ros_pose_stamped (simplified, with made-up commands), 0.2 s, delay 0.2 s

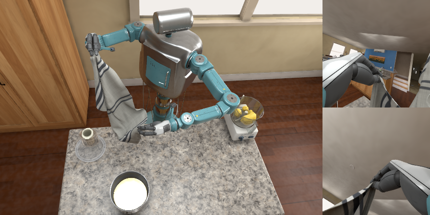R 577 12 690, 63 77 0, 2 -2 100, 0, tips 14 44 124, 21 51 126, 3 51 125. L 600 268 412, 49 -82 -30, -80 -29 -52, 0, tips 13 -41 125, 21 -47 125, 4 -48 126. Camera 975 607 1289, -49 -31 -81, -61 79 7
right_pose: {position: {x: 0.5774, y: 0.0116, z: 0.6903}, orientation: {x: 0.246, y: 0.661, z: 0.670, w: 0.230}}
right_gripper: {position: 0.0000}
right_thumb: {thumb_x: 0.0138, thumb_y: 0.0442, thumb_z: 0.1239}
right_index: {index_x: 0.0214, index_y: 0.0505, index_z: 0.1257}
right_middle: {middle_x: 0.0032, middle_y: 0.0506, middle_z: 0.1248}
left_pose: {position: {x: 0.6004, y: 0.2680, z: 0.4122}, orientation: {x: 0.560, y: -0.580, z: 0.577, w: 0.133}}
left_gripper: {position: 0.0000}
left_thumb: {thumb_x: 0.0128, thumb_y: -0.0410, thumb_z: 0.1245}
left_index: {index_x: 0.0214, index_y: -0.0473, index_z: 0.1246}
left_middle: {middle_x: 0.0039, middle_y: -0.0482, middle_z: 0.1256}

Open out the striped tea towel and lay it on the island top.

right_pose: {position: {x: 0.5927, y: 0.0241, z: 0.6331}, orientation: {x: 0.273, y: 0.683, z: 0.637, w: 0.230}}
right_thumb: {thumb_x: 0.0198, thumb_y: 0.0790, thumb_z: 0.1042}
right_index: {index_x: 0.0184, index_y: 0.0253, index_z: 0.1122}
right_middle: {middle_x: 0.0049, middle_y: 0.0390, middle_z: 0.1190}
left_pose: {position: {x: 0.6010, y: 0.3358, z: 0.4285}, orientation: {x: 0.618, y: -0.556, z: 0.555, w: -0.013}}
left_gripper: {position: 0.0005}
left_thumb: {thumb_x: 0.0199, thumb_y: -0.0786, thumb_z: 0.1038}
left_index: {index_x: 0.0178, index_y: -0.0243, index_z: 0.1117}
left_middle: {middle_x: 0.0048, middle_y: -0.0350, middle_z: 0.1178}
